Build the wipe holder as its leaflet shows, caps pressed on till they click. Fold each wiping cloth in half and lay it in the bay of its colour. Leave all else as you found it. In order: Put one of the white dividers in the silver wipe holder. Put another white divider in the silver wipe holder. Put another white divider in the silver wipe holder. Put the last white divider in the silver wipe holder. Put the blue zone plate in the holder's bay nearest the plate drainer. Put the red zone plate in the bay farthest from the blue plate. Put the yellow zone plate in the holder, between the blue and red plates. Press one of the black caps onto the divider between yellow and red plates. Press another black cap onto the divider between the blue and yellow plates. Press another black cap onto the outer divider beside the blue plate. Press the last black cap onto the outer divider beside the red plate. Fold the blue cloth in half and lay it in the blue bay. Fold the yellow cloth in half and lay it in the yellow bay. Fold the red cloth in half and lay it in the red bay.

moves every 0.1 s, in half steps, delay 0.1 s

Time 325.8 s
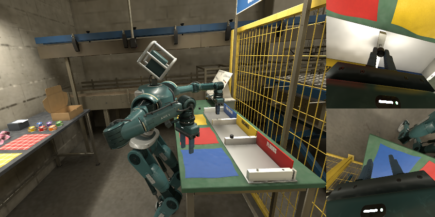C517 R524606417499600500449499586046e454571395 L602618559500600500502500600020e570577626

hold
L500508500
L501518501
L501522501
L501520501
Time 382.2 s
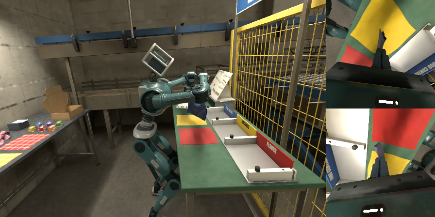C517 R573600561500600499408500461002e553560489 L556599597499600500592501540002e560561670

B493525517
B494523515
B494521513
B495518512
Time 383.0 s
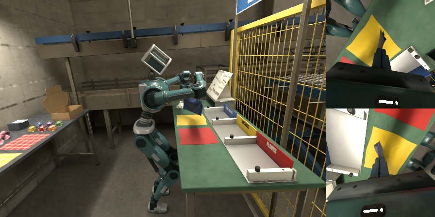C517 R570600588500600499412500453002e556560514 L550599623499600500588501548002e548561696

B499504503
hold
hold
hold
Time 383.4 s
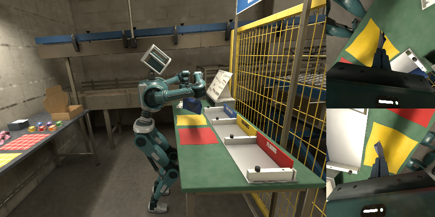C517 R570600591500600499412500452002e557560517 L549599626499600500587501548002e546561699

hold
hold
hold
hold
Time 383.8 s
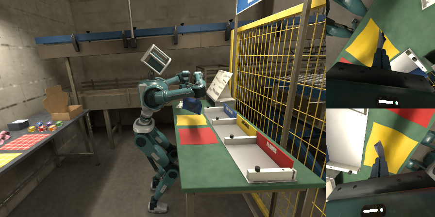C517 R570600591500600499412500452002e557560517 L549599625499600500587501548002e546561699

hold
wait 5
R506500497500504497500 L513500499500504497500
R516500493501510496500 L528500497501510496500
R524500490501514493500 L545500494501516493500e506496492
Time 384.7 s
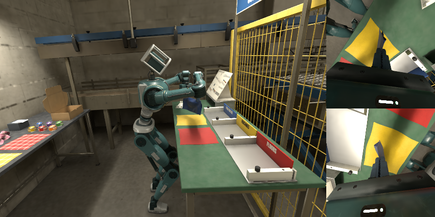C517 R570600591501600499412501453002e557560517 L550599625500600500588500547002e546561699

R530500487503518492500 L557502494501518490500e501482493
R531500486504520490500 L562500494503520489500e504484490
R533500484503520489500 L562500494503520489500e509498489
R533500484503520489500 L564500493503520489500e510502487
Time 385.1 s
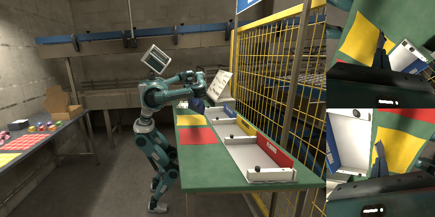C517 R576600588507600501406507465002e556560514 L562599624506600501593494535002e547559697

R533500487503522489500 L562500494503522489500e510504487
R531500486501522490500 L562500494501522487500e507502490
R531500486501520490500 L562500494501520487500
R533500484503520489500 L561500493503520489500
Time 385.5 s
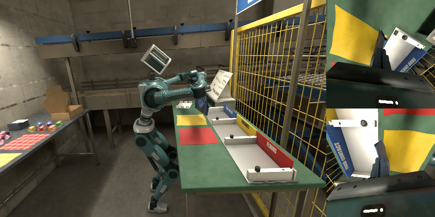C517 R584600585515599501403515481002e555559512 L576599623515599501597485519002e550559694

R533500484503520489500 L562500492503522489500
R537500486504520490500 L564500493503522489500
R541500487503520489500 L565502494503520489500
R551504492501512484500 L569504496501512484500
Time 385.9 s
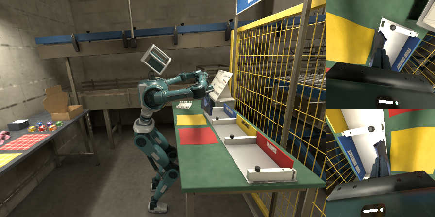C517 R591600581523597500403523497002e554560510 L590599621523597500597477503002e552560690

R561506496500504480500 L571506497500504480500
R569508496500502480500 L575506499499502479500
R576508497500500477500e504502510 L578506499497500477500
R578510499500500477500e503502508 L576510497499500476500
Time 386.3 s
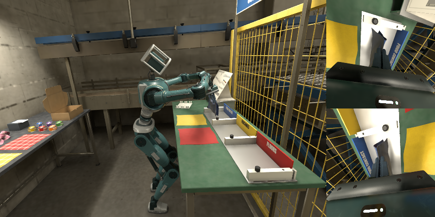C517 R604601580536593499407536503002e555561511 L606600620535594499594465497002e554562687

R575510499500500477500 L574514497500500477500
R572518499499500479500 L572520499499500479500
R566524499500500480500 L566524499499500479500
R552526499501500484500 L552524499500500483500
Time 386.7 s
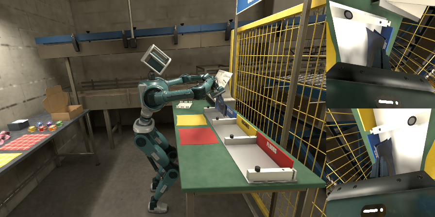C517 R621604579550586498414550503002e556563514 L622603619550587498587450497002e556565684

R537520500500500489500 L535518499500500489500
R517510500 L517510500
R504504501 L506504500
R500500500
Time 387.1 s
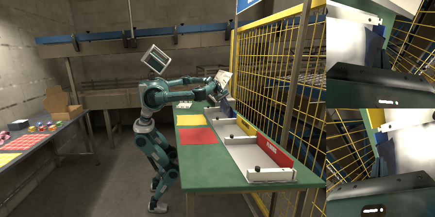C517 R630608579557582498418557503002e557566516 L631608619557582498582443497002e557568682

hold
hold
hold
hold
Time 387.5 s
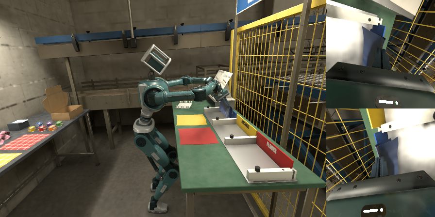C517 R630608579557582498418557503002e557566516 L631608619557582498582443497002e557568682

hold
hold
hold
hold
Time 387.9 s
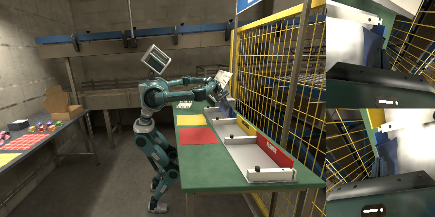C517 R630608579557582498418557503002e557566516 L631608619557582498582443497002e557568682

hold
hold
hold
R500506497 L499506499
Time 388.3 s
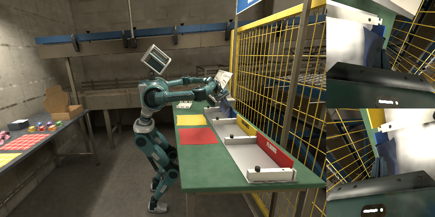C517 R630608579557582498418557503002e557566516 L631608619557582498582443497002e557568682

R500512494500500497500 L497512497500500497500
R499520493 L497520494
R496524493500498497500 L496524493499498496500
R489524494499498496500 L490524496
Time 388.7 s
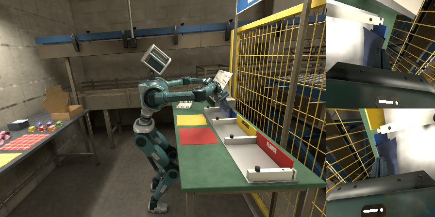C517 R630611578558581498419558503002e557567514 L631610619558581498581442497002e557570682

R483520497500500494500 L484522499499500496500
R480518500 L480518500500500494500
R479518499499500496500 L477518500501500496500
R477518500499500496500e494498486 L476518501500500497500
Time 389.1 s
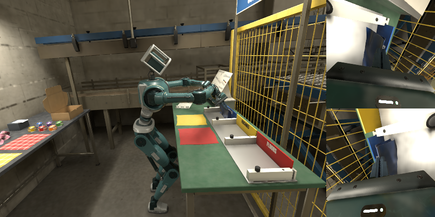C517 R626615577561579499421561502002e556570511 L627615618561579498579439498002e556572684

R477516500500500497500e497502492 L476516501500500497500
R476514501500500497500e497508492 L477516500500500497500
R476516501501500496500e497510492 L477518500501500496500
R477518500500500494500e497508492 L477518500500500494500
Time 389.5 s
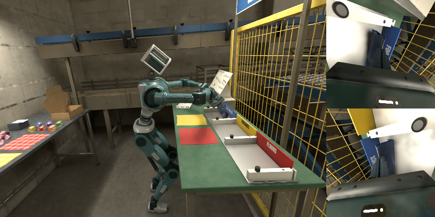C517 R621619577563578499422563502002e555571509 L622618618563578498578437498002e555574687

R479518499 L477516500
R477518500500500497500 L477518500500500497500
R479520501500500497500 L479520501500500497500
R480520500500500497500 L479520501500500497500
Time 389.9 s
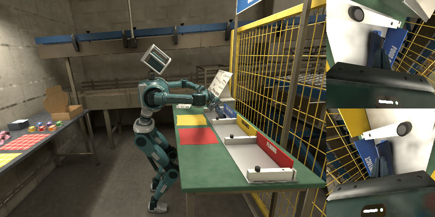C517 R616623577565576499424565502002e554573507 L617622618565576498576435498002e553577689

R480518500499500496500 L480520500500500497500
R480520500 L479520499500500497500
R477522500500502497500 L479520501500500497500
R477520500 L479520501500500497500
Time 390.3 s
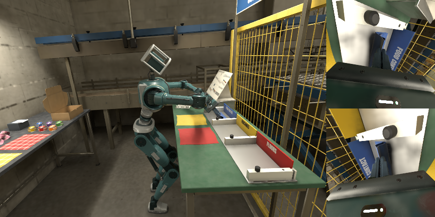C517 R612628578567574498426567501002e554576506 L612627618567574498574433499002e552579691

R480518500500500497500 L480520500500500497500
R482522501500500497500 L480520500501500496500e499504501
R482522501500500497500 L480520500
R480520500499500496500 L482522501500500497500
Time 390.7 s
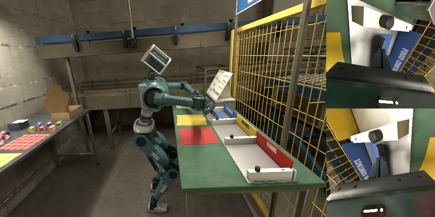C517 R607632578569573498427569502002e553579505 L608631618569572498572431498002e551581692

R482520499 L482522501500500497500
R484518501500500497500 L486518500500500497500
R492512500 L490512499
R494506500 L494506500
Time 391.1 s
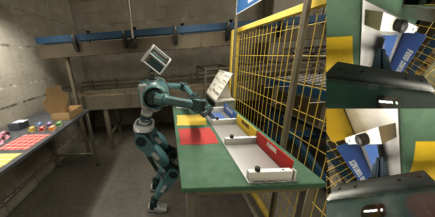C517 R603636578571571498429571502002e553582505 L604636618570571498571430498002e551584693

hold
hold
hold
L500500500499500499500
hold
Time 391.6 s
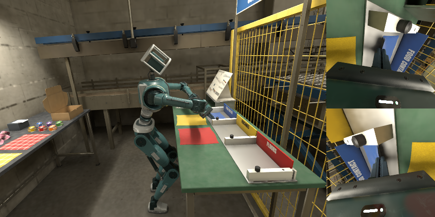C517 R602637578571571498429571502002e553582505 L603637618571571498571429498002e551585693

hold
hold
R500500500500500500514 L500498500500500500514
hold
L500500500
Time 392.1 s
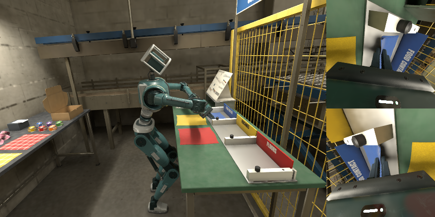C517 R602637578571571498429571502011e553582505 L603636618571571498571429499011e550585693

hold
hold
hold
R492492500 L492492500
R483484500 L483482500
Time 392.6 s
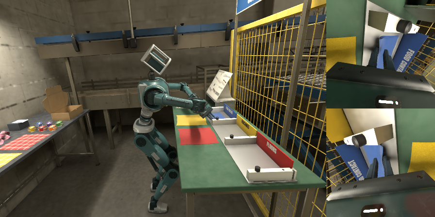C517 R602637578571571498429571502016e553582505 L603636618571571498571429499016e550585693

R475474500e500482494 L473472501
R465468501500500500505 L466468500501500501505
R459474501500500508500 L460476500501500510500
R456486501500500517508 L456486501501500518508
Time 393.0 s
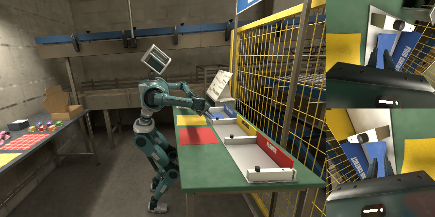C517 R595631578570571498429570502021e553579504 L596630619570572498572430498021e550583694

R453494501501502524500 L456494501500502523500
R451500501501502527504 L455498503501502527504
R451500501501500527500 L455500503503502528500
R451500501501502530505 L453500501503502528505
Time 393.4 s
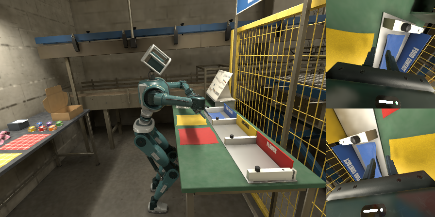C517 R585630578556583498417556503030e552577503 L586629619556583498583444497030e549580696

R451500501501502530500 L452500503500500528500
R449500503501502527504 L452500503500502528504e499488501
R449500503501502527500 L452500500503502528500
R451500501500500528505 L452500500503500528505
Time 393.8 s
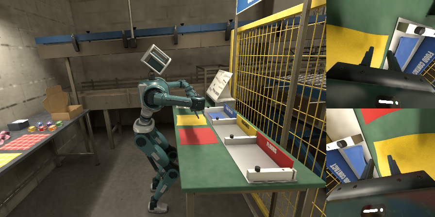C517 R573630579537593499407537505039e552577503 L576629620537593498593463495039e549578696

R451500501501500530500 L453498501501502530500
R451498501501502530504e500498500 L452498503500502528504
R449498500501502527500 L452498503501502527500
R451498501501502527500 L453498501501502527500
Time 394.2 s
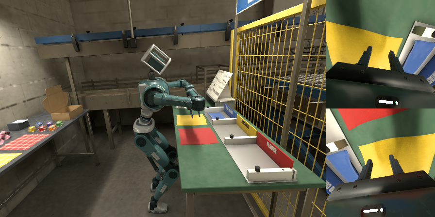C517 R562630579515599500401515506048e552577503 L565629620516599499599484493048e549577696

R459498501500502523500 L462498501501500524500
R473498501501500516500 L473498501503500517500
R484498501500500508500 L486498500
R496500499500500503503 L497500500500500503503
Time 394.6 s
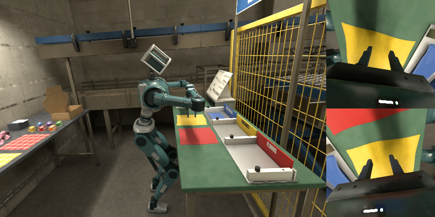C517 R554629579501600500400501507048e552579503 L557628621500600501600500492048e550578695

R500500500 L501500501
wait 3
L500500500
hold
hold
R500508500 L500508500
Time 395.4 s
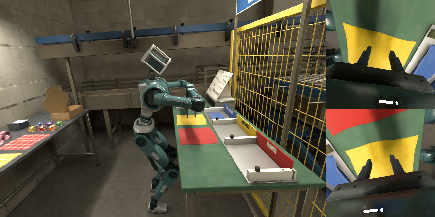C517 R554629579500600500400500507051e552579503 L557628621500600501600500492051e550578695

R500518500 L500518500
R500528500500502500500 L500530500
R500536500 L500536500499500499500
R500538500 L500538500
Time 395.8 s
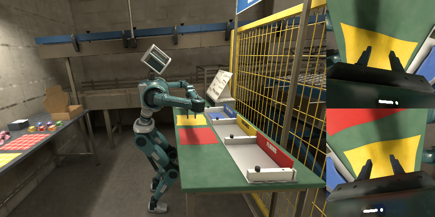C517 R554633579500600500400500507051e552581503 L557632621500600501600500492051e549580695

R500536500 L500538500
R500530500 L500532500
R501522499 L500520500
R500512500 L500510500
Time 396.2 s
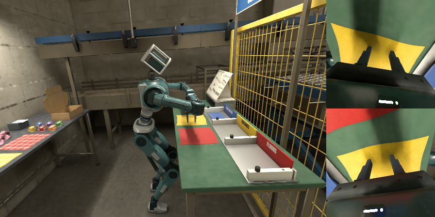C517 R554641579500600500400500508051e551585503 L557640621500600500600500492051e549584696

hold
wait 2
R500500500 L500500500
R500502500 L500504500
R500506500499500501500 L500506500
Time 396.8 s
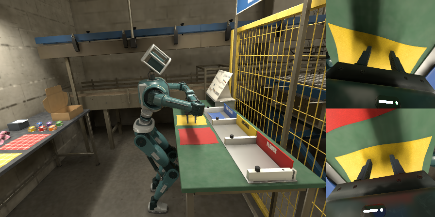C517 R554642579500600500400500508051e551586503 L557641621500600500600500492051e548585696

R500506500 L500506500
R500506500 L500506500
R500506500
R500506500500500500497 L500506500499500501497
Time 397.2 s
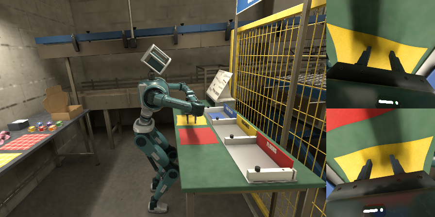C517 R554643579500600500400500508051e551586503 L557642621501600500600499492051e548585696

hold
R500506500
hold
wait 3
R500506500501500501497 L497506500501500501497
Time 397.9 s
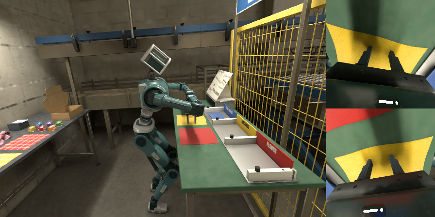C517 R554643579500600500400500508048e551586503 L558642621501600499600499492048e548585696

hold
hold
hold
R499506499499500501495 L500506500500500500495
hold
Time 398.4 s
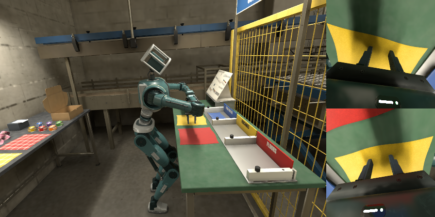C517 R554643579500600500400500508046e551586503 L557642621501600500600499492046e548585696

hold
hold
R499504499500500500496 L500506500500500500496
hold
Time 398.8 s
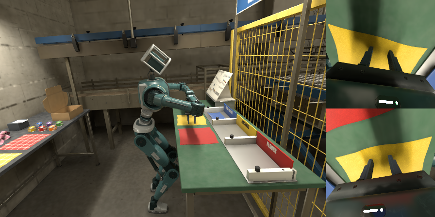C517 R554643579500600500400500508038e551586503 L557642621501600500600499492039e548585696

R500506500 L499504501
hold
R500506500500500500495 L500506500500500500495
hold
hold
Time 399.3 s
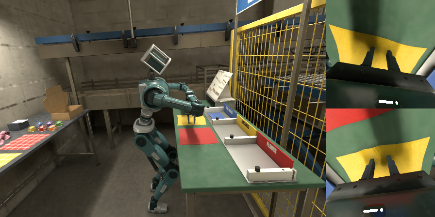C517 R554643579501600500400501508033e551586503 L557642621501600500600499492034e548585696

hold
R500506500499500501496 L501506501500500500496
hold
hold
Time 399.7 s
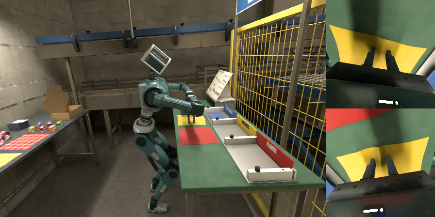C517 R554643579500600499400500508030e551586503 L557642621501600500600499492030e548585696

hold
R500504500501500501495 L501504501501500501495
L501506501
R500506500500500500500 L500506500500500500500
hold
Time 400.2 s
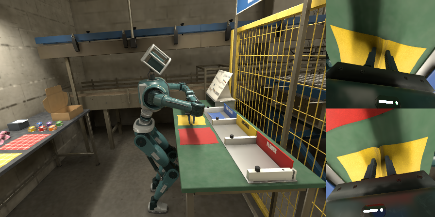C517 R554643579500600500400500508025e551586503 L557642621500600500600500492025e548585696

R500506500500500500496 L500506500500500500496
hold
hold
hold
R501506499500500500495 L500504500500500500495
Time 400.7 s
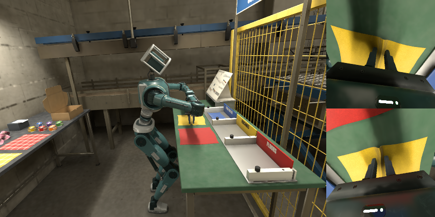C517 R554643579501600500400501508022e551586503 L557642621501600500600499492022e548585696

hold
L501506501
hold
R501504499499500501496 L501506501500500500496
hold
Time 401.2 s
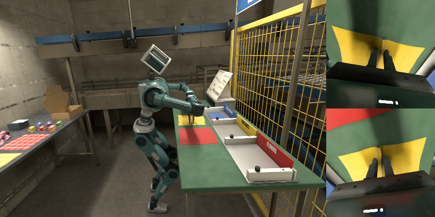C517 R554643579501600500400501508018e551586503 L557642621501600500600499492018e548585696

R500506500500500500500
hold
R501506499500500500493 L501506501501498501493
R501506499500500500493 L501506501501498501493
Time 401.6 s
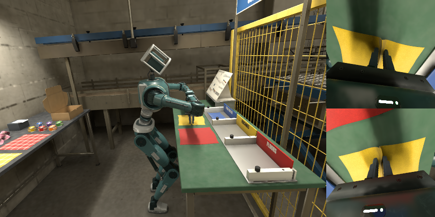C517 R554643579500600500400500508014e551586503 L557642621501600500600499492014e548585696

L500506500500500500495
R499506499499500501495
hold
hold
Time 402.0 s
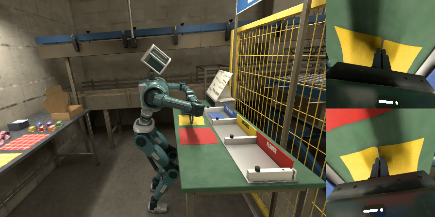C517 R554643579500600500400500508002e551586503 L558642621501600500600499492002e548585696

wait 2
R501502499 L499502501
R501498499 L499498501
R500492500500500500500 L499492501
R499488499 L500486500
